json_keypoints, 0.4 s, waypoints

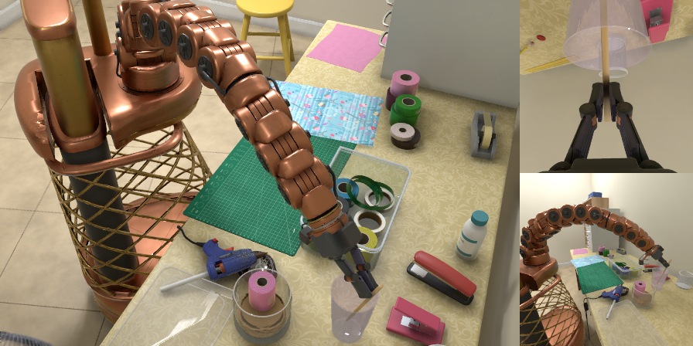R 245 -841 919, 28 -67 -68, 92 39 0, 8. Camera -153 -1321 1770, 27 67 -69, 93 -37 0
{"arm": {"points": [210.9, -760.5, 1000.4, 232.2, -846.8, 918.6, 257.8, -836.0, 918.7]}}

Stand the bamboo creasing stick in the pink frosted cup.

{"arm": {"points": [212.7, -759.6, 975.9, 223.4, -850.3, 894.1, 269.4, -831.0, 894.1]}}
